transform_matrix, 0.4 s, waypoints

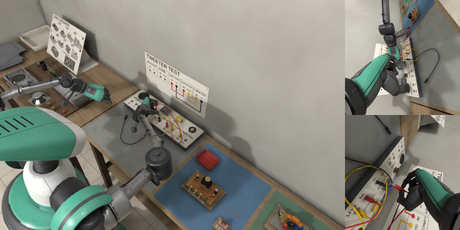R 652 139 939, 79 -19 -58, 16 98 -11, 2, tips 18 34 106, 19 56 108, 7 45 63, -10 43 56, -22 42 51. L 453 303 1021, 50 10 -86, -34 93 -9, 16, tips 17 -25 107, 17 -69 107, 6 -43 74, -10 -40 66, -21 -39 59. Base. Camera 6 -599 1940, 49 47 -73, 70 -72 1
right matrix: -0.591 0.159 0.791 0.652 0.004 0.981 -0.194 0.139 -0.807 -0.111 -0.580 0.939; gripper: 0.002; thumb: 0.018 0.034 0.106; index: 0.019 0.056 0.108; middle: 0.007 0.045 0.063; ring: -0.010 0.043 0.056; little: -0.022 0.042 0.051
left matrix: -0.797 -0.344 0.497 0.453 -0.341 0.935 0.100 0.303 -0.499 -0.090 -0.862 1.021; gripper: 0.016; thumb: 0.017 -0.025 0.107; index: 0.017 -0.069 0.107; middle: 0.006 -0.043 0.074; ring: -0.010 -0.040 0.066; little: -0.021 -0.039 0.059
base: 0.000 0.000 0.000

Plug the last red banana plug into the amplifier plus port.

right matrix: -0.358 0.284 0.890 0.679 0.092 0.959 -0.269 0.166 -0.929 -0.014 -0.369 0.913; gripper: 0.000; thumb: 0.018 0.039 0.103; index: 0.020 0.050 0.104; middle: 0.007 0.045 0.064; ring: -0.010 0.043 0.057
left matrix: -0.797 -0.343 0.498 0.453 -0.341 0.935 0.099 0.302 -0.499 -0.091 -0.862 1.021; middle: 0.006 -0.044 0.074; little: -0.022 -0.040 0.059
